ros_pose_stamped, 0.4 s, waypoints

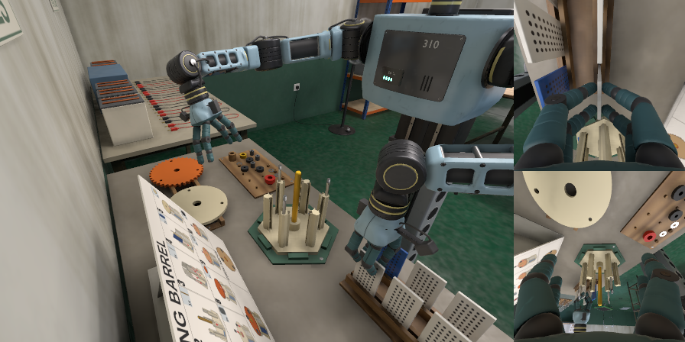R 566 -205 207, -20 37 -91, -87 -49 0, 112, tips 19 -66 131, 19 66 131, -19 66 131, -19 -66 131. L 438 215 105, 0 0 -100, 100 0 0, 5, tips 19 10 131, 19 -11 131, -19 -11 131, -19 10 131. Base. Camera 801 396 538, -42 -73 -54, -86 51 -1
right_pose: {position: {x: 0.5657, y: -0.2050, z: 0.2069}, orientation: {x: -0.844, y: 0.492, z: 0.184, w: 0.109}}
right_gripper: {position: 0.1117}
right_thumb: {thumb_x: 0.0186, thumb_y: -0.0662, thumb_z: 0.1309}
right_index: {index_x: 0.0186, index_y: 0.0660, index_z: 0.1312}
right_middle: {middle_x: -0.0186, middle_y: 0.0663, middle_z: 0.1313}
right_ring: {ring_x: -0.0186, ring_y: -0.0658, ring_z: 0.1312}
left_pose: {position: {x: 0.4381, y: 0.2146, z: 0.1055}, orientation: {x: -0.708, y: -0.706, z: -0.002, w: 0.000}}
left_gripper: {position: 0.0047}
left_thumb: {thumb_x: 0.0186, thumb_y: 0.0104, thumb_z: 0.1312}
left_index: {index_x: 0.0186, index_y: -0.0105, index_z: 0.1310}
left_middle: {middle_x: -0.0186, middle_y: -0.0105, middle_z: 0.1310}
left_ring: {ring_x: -0.0186, ring_y: 0.0104, ring_z: 0.1312}
base: {forward: 0.0000, left: 0.0000, turn_left: 0.000}

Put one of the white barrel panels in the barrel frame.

right_index: {index_x: 0.0186, index_y: 0.0659, index_z: 0.1313}
right_middle: {middle_x: -0.0186, middle_y: 0.0657, middle_z: 0.1315}
right_ring: {ring_x: -0.0186, ring_y: -0.0653, ring_z: 0.1314}
left_pose: {position: {x: 0.4382, y: 0.2150, z: 0.1192}, orientation: {x: -0.708, y: -0.706, z: -0.001, w: 0.000}}
left_gripper: {position: 0.0000}
left_thumb: {thumb_x: 0.0186, thumb_y: -0.0073, thumb_z: 0.1228}
left_index: {index_x: 0.0186, index_y: 0.0144, index_z: 0.1172}
left_middle: {middle_x: -0.0186, middle_y: 0.0141, middle_z: 0.1172}
left_ring: {ring_x: -0.0186, ring_y: -0.0144, ring_z: 0.1173}
